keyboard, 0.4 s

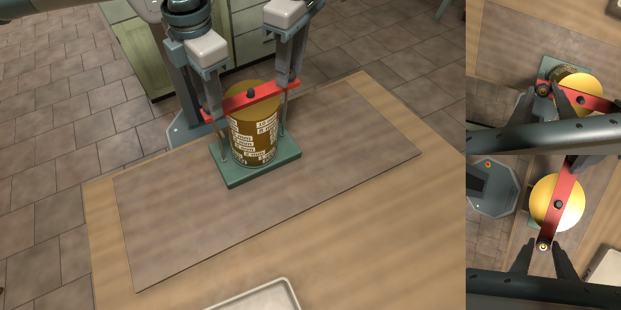R -85 373 356, -1 100 0, 57 0 -83, 40. L 82 373 430, 0 100 0, -64 0 -77, 40. Base. Camera 644, -9 84 53, 99 10 0

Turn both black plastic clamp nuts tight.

R> a1 x5 L> e1 x5
